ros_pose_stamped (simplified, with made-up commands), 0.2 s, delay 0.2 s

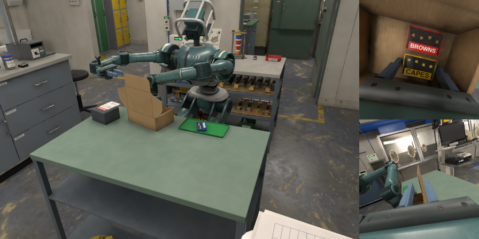R 580 -121 277, 2 100 -1, 100 -2 -4, 28. L 476 -13 20, 22 1 -97, -2 -100 -2, 88. Base. Camera 1467 1010 706, -69 -56 -45, -62 78 -3
right_pose: {position: {x: 0.5797, y: -0.1213, z: 0.2769}, orientation: {x: -0.516, y: -0.487, z: -0.493, w: 0.504}}
right_gripper: {position: 0.0276}
left_pose: {position: {x: 0.4764, y: -0.0127, z: 0.0204}, orientation: {x: -0.994, y: 0.009, z: -0.113, w: 0.008}}
left_gripper: {position: 0.0876}
base: {forward: 0.0000, left: 0.0000, turn_left: 0.000}

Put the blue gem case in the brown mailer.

right_pose: {position: {x: 0.5797, y: -0.1212, z: 0.2770}, orientation: {x: -0.515, y: -0.487, z: -0.493, w: 0.504}}
left_pose: {position: {x: 0.4766, y: -0.0124, z: 0.0203}, orientation: {x: -0.994, y: 0.009, z: -0.110, w: 0.006}}
left_gripper: {position: 0.0909}
